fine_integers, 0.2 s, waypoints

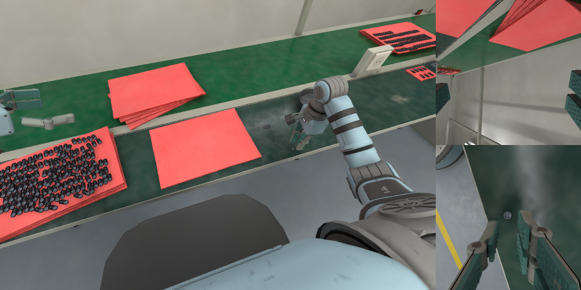R 378 -415 43, 0 0 -100, 97 -24 0, 21. L 529 240 270, 56 -66 -50, 75 66 -2, 120. Camera 88 -22 602, 54 -18 -82, -31 -95 0
37815,-41547,4334,-24702,-19381,-8,2100,52943,23964,26991,8757,19510,-5291,12000

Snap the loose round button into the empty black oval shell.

37750,-41470,3517,-25682,-18062,-8,2100,52951,23975,26985,8758,19508,-5292,12000
